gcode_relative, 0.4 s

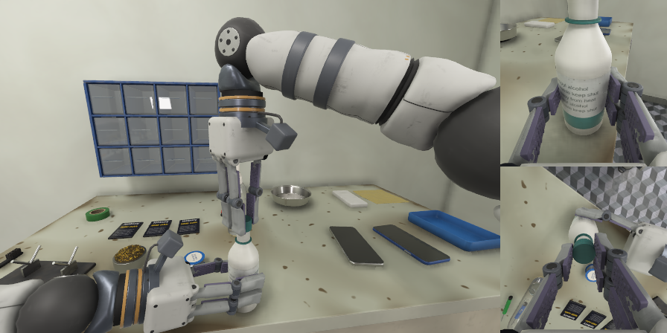R 433 -36 163, 0 0 -100, -56 83 0, 25. L 433 -36 51, 33 -92 -21, -94 -34 0, 48. Camera 147 -12 308, 97 -12 -23, -12 -99 0

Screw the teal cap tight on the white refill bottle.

T1 G91 G1 X0.0 Y0.2 Z-3.4 A0.0 B0.0 C0.0 S12.0
T2 G91 G1 X0.0 Y0.0 Z0.0 A0.0 B0.0 C0.0 S38.1
